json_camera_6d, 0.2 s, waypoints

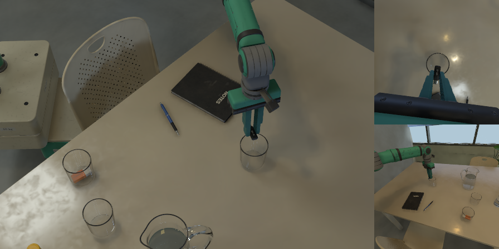R 179 14 1547, 5 60 80, -96 26 -14, 17. Camera 1396, -3 -59 -81
{"arm": {"position": [0.179, 0.014, 1.547], "rotation": [0.292, 0.753, -0.590, -0.955, 0.262, -0.138], "gripper": 0.017}}

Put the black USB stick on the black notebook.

{"arm": {"position": [0.126, -0.095, 1.636], "rotation": [0.032, 0.795, -0.605, -0.999, 0.049, 0.011], "gripper": 0.000}}
